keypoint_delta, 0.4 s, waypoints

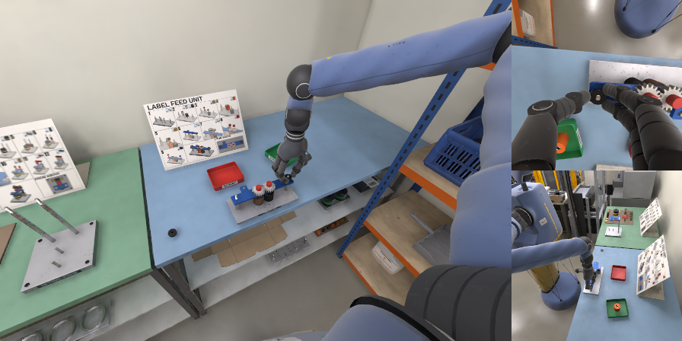R 128 571 563, 0 100 0, -89 0 -45, 19, tips 0 -22 176, 15 20 178, -15 20 178. Base. Camera 674, 0 70 72, 100 0 0

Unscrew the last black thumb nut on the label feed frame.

R498500502473500506528500494t500507498i500493498m500495499 B500500500
